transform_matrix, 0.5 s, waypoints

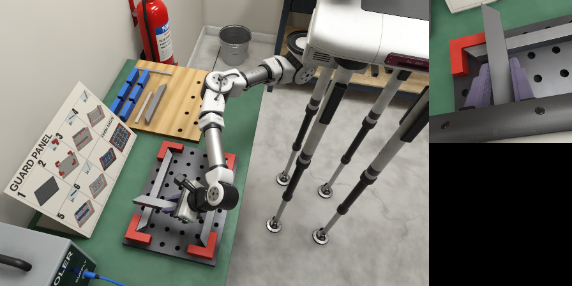R 526 613 115, 75 3 -67, 5 -100 1, 25. Base. Camera 280 952 999, 16 -55 -82, -96 -29 0
matrix: 0.664 0.049 0.746 0.526 0.038 -0.999 0.033 0.613 0.747 0.006 -0.665 0.115; gripper: 0.025
base: 0.000 0.000 0.000

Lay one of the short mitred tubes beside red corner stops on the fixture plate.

matrix: 0.661 0.056 0.748 0.498 0.039 -0.998 0.041 0.674 0.750 0.002 -0.662 0.082; gripper: 0.000
